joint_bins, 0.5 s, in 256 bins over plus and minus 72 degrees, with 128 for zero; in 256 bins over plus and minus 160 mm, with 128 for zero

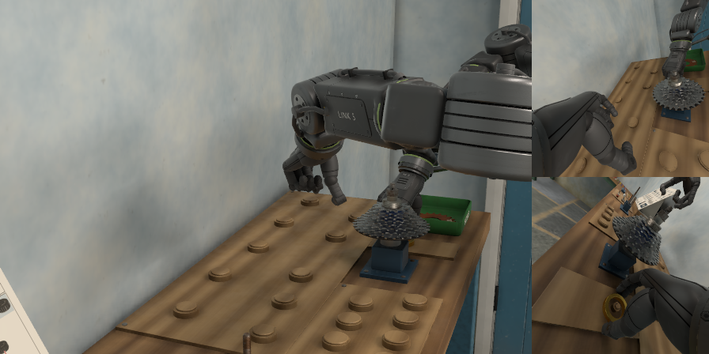R joints 101 53 -124 123 80 -28 1, 414 -109 13, 0 0 -100, 35 94 0, 52, tips 13 7 105, 20 71 106, 5 71 105, -8 33 56, -17 32 50. L joints 119 65 -117 115 114 -46 3, 468 178 167, -18 -20 -96, -74 67 -1, 30, tips 12 -10 91, 13 -69 92, 5 -37 63, -8 -34 55, -18 -33 50. Torso joints 691. Base. Camera 155 1147 498, 37 -88 -28, -92 -39 -1

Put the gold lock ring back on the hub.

128 128 128 128 128 128 128 78 128 137 128 128 119 128 128 119 128 128 128 128 128 128 128 128 128 128 128 128 128 128 95 128 128 128 128 128 128 128 128 128 128 128 128 128 128 128 128 128 128 128
